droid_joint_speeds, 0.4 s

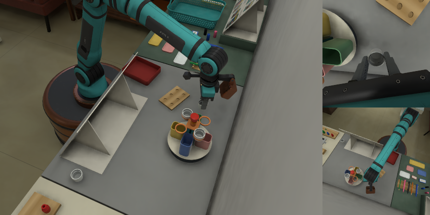R joints 0 15 90 0 76 -34, 802 -3 105, 0 0 -100, -55 83 0, 39. Base. Camera 1050 -690 932, -35 52 -78, 81 58 3

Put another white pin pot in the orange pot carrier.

[0.19, 0.14, -0.52, 0.00, 0.36, -0.80, 0.73, 0.000, 0.000, 0.000]
